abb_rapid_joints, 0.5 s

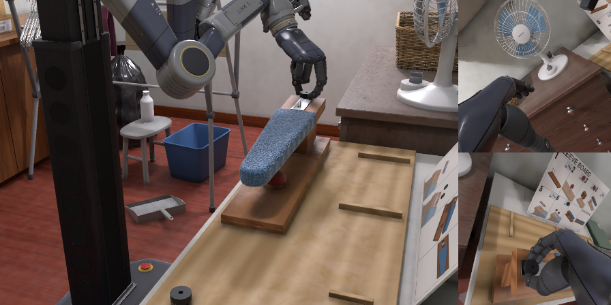R joints -11 43 -55 87 -3 -111 83, 462 39 147, 0 0 -100, 89 -45 0, 22, tips 15 28 124, 24 64 126, 6 65 125, -10 42 56, -22 42 51. L joints 34 3 35 137 52 -103 -40, 323 358 242, 34 0 -94, -94 0 -34, 96, tips 15 12 123, 21 -106 124, 4 -106 125, -13 -107 122, -28 -104 102. Torso joints 640. Base. Camera 705 -1077 477, -33 86 -39, 93 36 -1
T_ROB_R: MoveAbsJ [-10.6,42.8,-54.9,87.3,-3.5,-111.1,83.4], vmax, fine, tool0;
T_ROB_R: g_MoveTo 21.8;
T_ROB_R: Set_thumb [14.5,27.7,124.3];
T_ROB_R: Set_index [24.2,63.7,125.6];
T_ROB_R: Set_middle [6.4,65.4,125.2];
T_ROB_R: Set_ring [-10.1,42.1,56.4];
T_ROB_R: Set_little [-21.7,41.6,50.9];
T_ROB_L: MoveAbsJ [34.2,2.7,34.7,136.7,51.9,-103.2,-39.9], vmax, fine, tool0;
T_ROB_L: g_MoveTo 96.0;
T_ROB_L: Set_thumb [15.0,12.0,123.1];
T_ROB_L: Set_index [21.1,-105.7,124.2];
T_ROB_L: Set_middle [4.0,-106.2,125.3];
T_ROB_L: Set_ring [-12.6,-106.9,121.5];
T_ROB_L: Set_little [-28.2,-104.4,102.2];
Set_torso [640.0];
Set_base [0.0,0.0,0.0];

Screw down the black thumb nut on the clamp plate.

T_ROB_R: MoveAbsJ [-11.8,43.3,-54.2,86.2,-3.7,-112.6,85.5], vmax, fine, tool0;
T_ROB_R: g_MoveTo 7.3;
T_ROB_R: Set_thumb [15.3,33.1,122.8];
T_ROB_R: Set_index [23.8,60.2,124.7];
T_ROB_R: Set_middle [6.4,62.8,124.3];
T_ROB_R: Set_ring [-10.6,41.6,56.8];
T_ROB_R: Set_little [-21.1,40.8,51.5];
T_ROB_L: MoveAbsJ [34.3,2.7,34.7,136.8,52.0,-103.2,-39.9], vmax, fine, tool0;
